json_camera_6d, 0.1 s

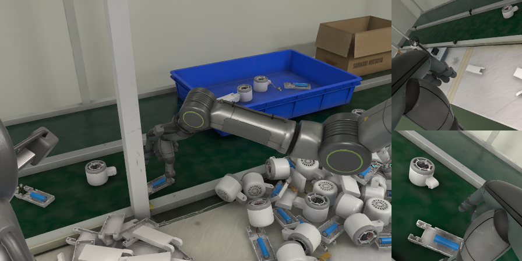R -102 106 1006, -12 91 40, -60 -39 70, 64, tips 18 4 148, 18 120 149, 7 52 89, -12 48 78, -25 46 71. L -242 186 348, 2 87 49, 94 14 -30, 114, tips 18 13 147, 25 -124 148, 5 -125 149, -15 -125 145, -33 -123 122. Camera 630, -2 -87 -49
{"right": {"position": [-0.102, 0.106, 1.006], "rotation": [-0.791, 0.160, -0.591, -0.601, -0.385, 0.700], "gripper": 0.064, "thumb": [0.018, 0.004, 0.148], "index": [0.018, 0.120, 0.149], "middle": [0.007, 0.052, 0.089], "ring": [-0.012, 0.048, 0.078], "little": [-0.025, 0.046, 0.071]}, "left": {"position": [-0.242, 0.186, 0.348], "rotation": [0.332, -0.467, 0.820, 0.943, 0.144, -0.300], "gripper": 0.114, "thumb": [0.018, 0.013, 0.147], "index": [0.025, -0.124, 0.148], "middle": [0.005, -0.125, 0.149], "ring": [-0.015, -0.125, 0.145], "little": [-0.033, -0.123, 0.122]}}

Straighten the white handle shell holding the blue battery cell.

{"right": {"position": [-0.100, 0.109, 1.004], "rotation": [-0.783, 0.172, -0.598, -0.613, -0.383, 0.692], "gripper": 0.059, "thumb": [0.018, 0.009, 0.148], "index": [0.018, 0.120, 0.149], "middle": [0.007, 0.052, 0.088], "ring": [-0.012, 0.048, 0.079], "little": [-0.025, 0.046, 0.071]}, "left": {"position": [-0.242, 0.186, 0.348], "rotation": [0.332, -0.467, 0.820, 0.943, 0.145, -0.299], "gripper": 0.114, "thumb": [0.018, 0.013, 0.147], "index": [0.025, -0.124, 0.148], "middle": [0.005, -0.125, 0.149], "ring": [-0.015, -0.125, 0.145], "little": [-0.033, -0.123, 0.122]}}
